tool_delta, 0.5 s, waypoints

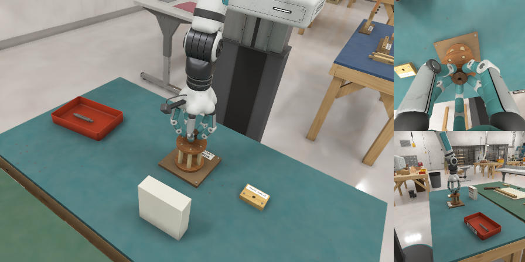R 37 488 592, 0 100 0, 20 0 98, 28, tips 0 -22 146, 22 -7 146, 13 18 146, -13 18 146, -20 -6 145. Camera 617, 6 63 77, 100 -10 0

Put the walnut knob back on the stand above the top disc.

R500500502500500436509t500495500i503499500m502503500r497503500l497499500
